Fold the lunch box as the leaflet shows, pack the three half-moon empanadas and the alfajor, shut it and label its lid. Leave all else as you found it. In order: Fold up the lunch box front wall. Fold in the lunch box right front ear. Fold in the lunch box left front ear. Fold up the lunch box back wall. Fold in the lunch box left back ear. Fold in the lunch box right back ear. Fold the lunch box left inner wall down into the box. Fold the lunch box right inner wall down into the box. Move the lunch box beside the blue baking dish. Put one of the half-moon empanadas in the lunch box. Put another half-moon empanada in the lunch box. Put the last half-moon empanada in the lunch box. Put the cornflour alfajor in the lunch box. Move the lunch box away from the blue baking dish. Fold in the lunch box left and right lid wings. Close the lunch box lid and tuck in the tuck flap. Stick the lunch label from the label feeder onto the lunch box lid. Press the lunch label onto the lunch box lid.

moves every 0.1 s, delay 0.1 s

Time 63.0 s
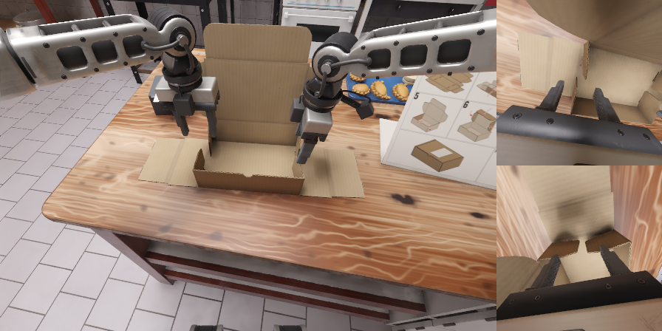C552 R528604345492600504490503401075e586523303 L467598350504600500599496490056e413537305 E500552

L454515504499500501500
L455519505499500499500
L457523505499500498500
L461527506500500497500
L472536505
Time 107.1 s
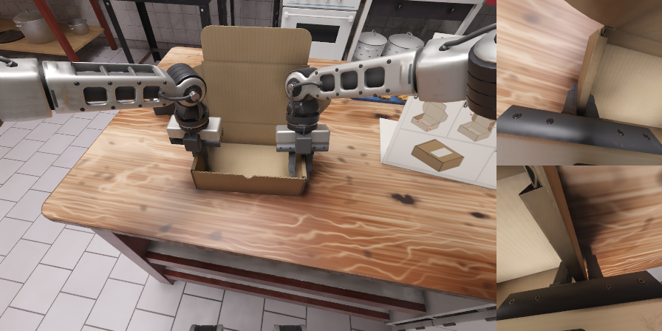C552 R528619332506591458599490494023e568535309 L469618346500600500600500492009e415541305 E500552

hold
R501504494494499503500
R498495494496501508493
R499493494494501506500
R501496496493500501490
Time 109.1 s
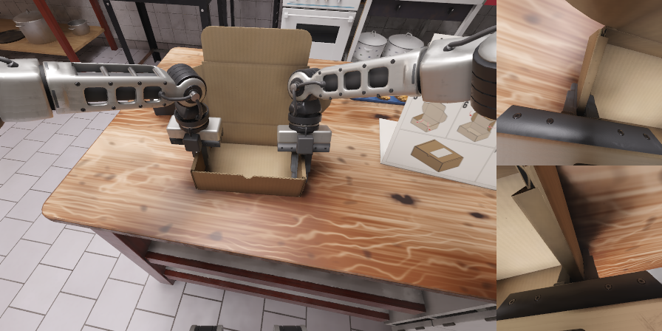C552 R528619332502591458600494493014e570535309 L469618346500600500600500491009e415541305 E500552

R504516495491496493500
R503515494490496494500
R501515494
hold
hold
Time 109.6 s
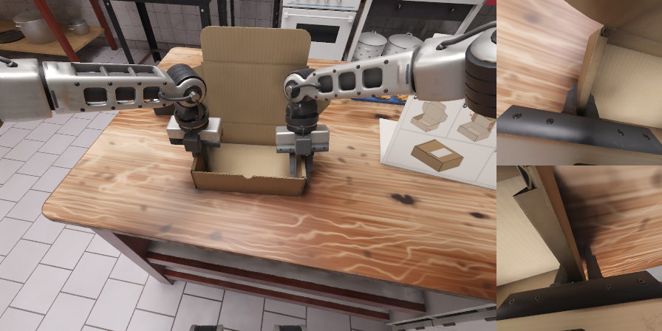C552 R529619333508591460599488494022e568535310 L469618346500600500600500492009e415541305 E500552

R500515493490498500487
R500515494491499502500
R502515493490499501500
hold
hold
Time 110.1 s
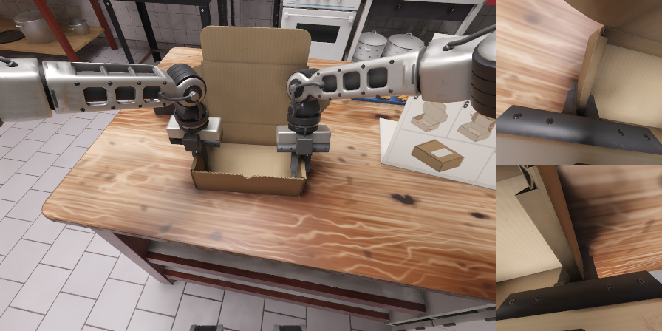C552 R529619333504591460600493494013e570535309 L469618346500600500600500491009e415541305 E500552

R503515493491499497504
hold
hold
R502514493
hold
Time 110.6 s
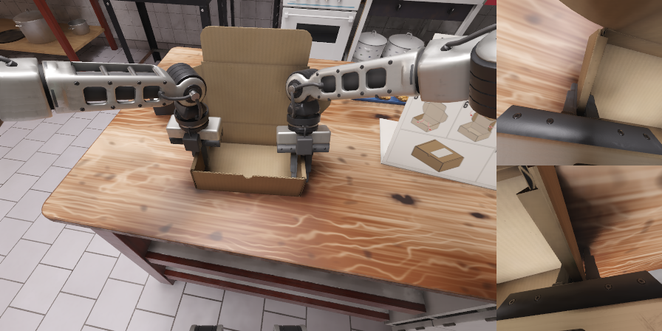C552 R529619333505591460600492495017e569535309 L469618346500600500600500491009e415541305 E500552

hold
R500507493493500501505
R499499493495501502500
R499491493496501502500
R498487496500501503500
R498489504508501503500
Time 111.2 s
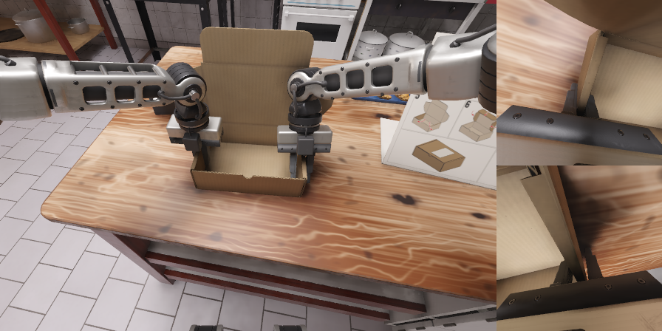C552 R528618330503591459600494494022e571533308 L469618346500600500600500490009e414540304 E500552

R500496510514501502500
R501500512517501501500e512482495
R500502513519501501500
R500506514519501501500
R501510515517500500500e505498498
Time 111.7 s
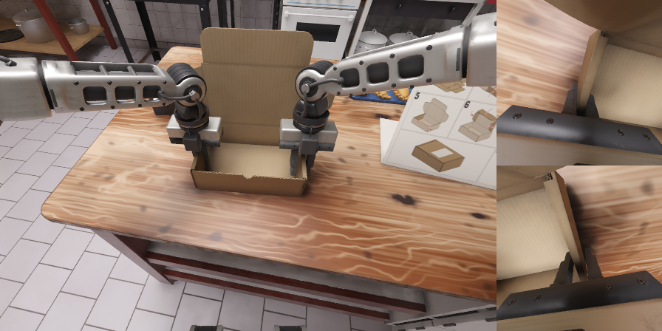C552 R528615335500599483600499491022e578526306 L469618346500600500600500491009e415540304 E500552

R501507510511500499500e503502499
Re503503499
hold
hold
hold
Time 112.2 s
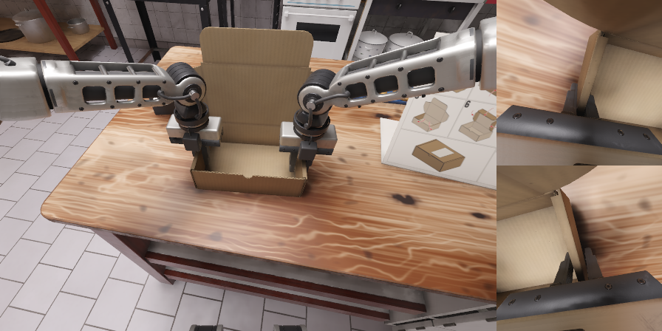C552 R528618339500600500600500491022e580525305 L469618346500600500600500491009e414540304 E500552

R500501500500500500478
hold
hold
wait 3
R499492497500499500500 L500491494500499500500
R499483493500498500500 L500482489500498500500
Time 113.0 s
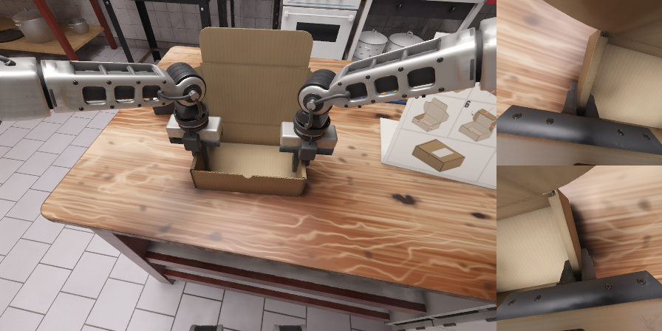C552 R529618339500600500600500491009e580525305 L469618346500600500600500491009e414540304 E500552

R499479489500498500500 L499479484500498500500
R498482486500498500500e506484495 L499482481500498500500
R498483485500497500500e505484495 L499483479500497499500
R498483485500497500500 L499483478500497499500
R498483485500497500500 L499483479499497500500
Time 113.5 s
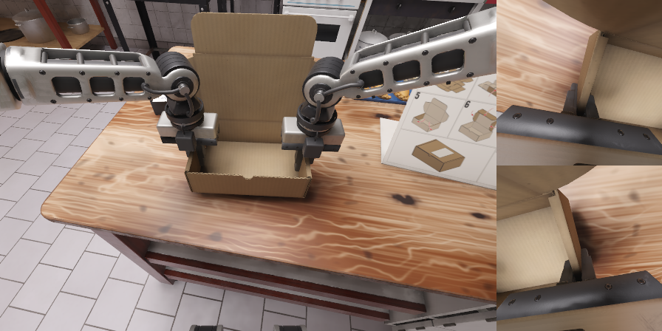C552 R528609333500600500600500495009e583518303 L468609337500600500600500495009e408535302 E500552

R498485486499497500500 L499485480499498500500
R498491488 L499491483500498499500
R498497490500498500500 L499497486500498499500
L500500492
hold
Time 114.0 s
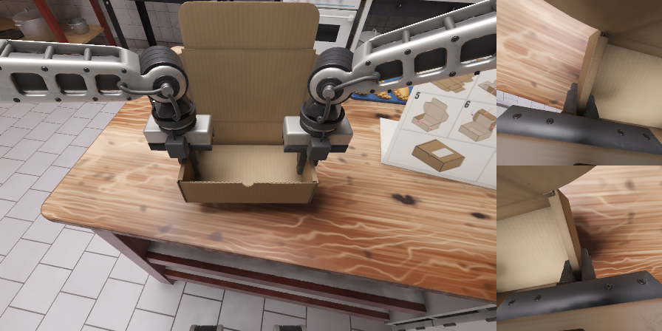C552 R527603326500600500600500500009e585514301 L467603328500600500600500500009e403532299 E500552

hold
hold
B500500503
B500500510
B500500517
B500500524
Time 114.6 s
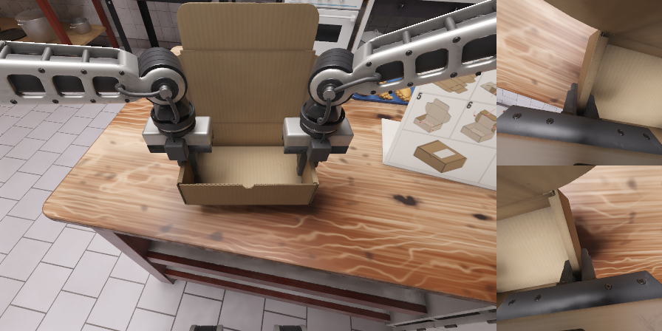C552 R527603326500600500600500500009e585514300 L467603327500600500600500501009e403532299 E500552

L500500500 B500500531
B500500538
B500500544
R499500500 B500500550
L500500500 B500500556
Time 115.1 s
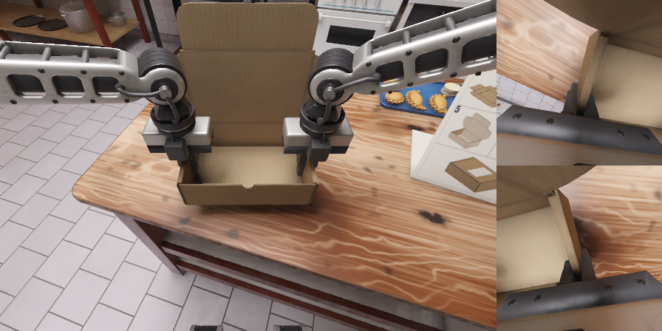C552 R527603326500600500600500500009e585514300 L467603327500600500600500501009e403532299 E500552

L500500500500500500500 B500500561
R499500500 B500500566
B500500570
B500500574
R499499500 L500499500 B500500578
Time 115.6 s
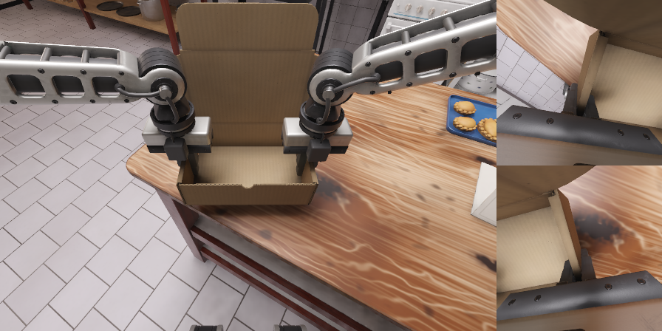C552 R527603326500600500600500500009e585514301 L467603327500600500600500501009e403532299 E500552

B500500581
B500500582
R499500500 L500500499 B500500583
B500500585
B500500586
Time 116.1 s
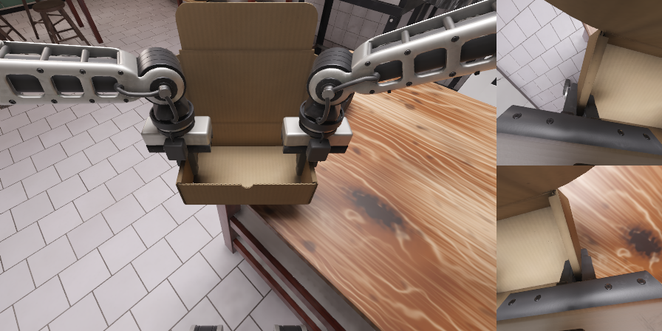C552 R527603326500600500600500500009e585514301 L467603327500600500600500501009e402532299 E500552

R500500500500500500500 B500500585
R500500500 L501500500 B500500584
B500500582
B500500580
B500500578
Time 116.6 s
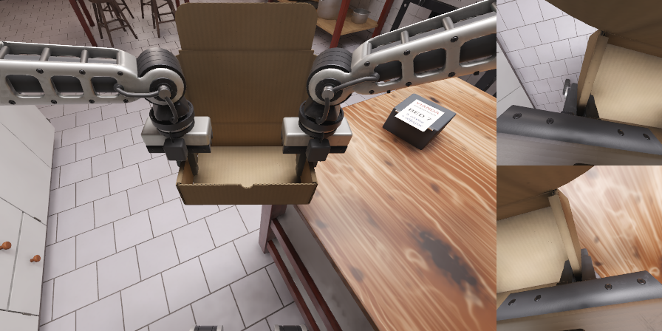C552 R527603326500600500600500501009e585514301 L467603327500600500600500501009e402532299 E500552

B500500575
B500500571
B500500566
B500500562
B500500557
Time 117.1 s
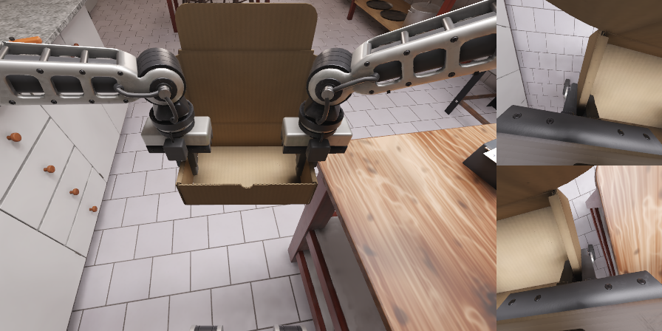C552 R527603326500600500600500501009e585514301 L467603327500600500600500501009e402532299 E500552

B500500551
B500500545
L502499500 B500500538
R501500500 B500500532
B500500525
